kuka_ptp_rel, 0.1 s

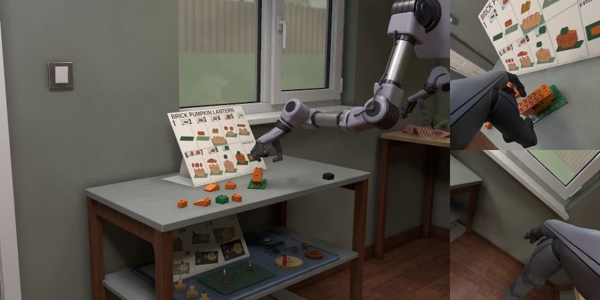R joints -41 68 124 18 -40 54, 364 -428 198, 0 0 -100, 100 0 0, 96, tips 15 -12 123, 26 105 124, 5 106 125, -16 106 122, -40 102 103. L joints -4 22 91 -8 -64 50, 431 483 88, -5 5 -100, -73 -68 1, 26, tips 15 -18 109, 23 -74 110, 5 -43 74, -11 -40 66, -27 -38 59. Torso joints 657. Base. Camera -871 1781 477, 75 -63 -18, -64 -77 0

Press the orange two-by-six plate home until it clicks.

R: PTP_REL {A1 -0.18, A2 0.21, A3 -0.03, A4 -0.17, A5 0.15, A6 0.32}
L: PTP_REL {A1 -0.61, A2 -0.38, A3 0.92, A4 -0.72, A5 -0.54, A6 -0.96}
L: GRIP(26.1)
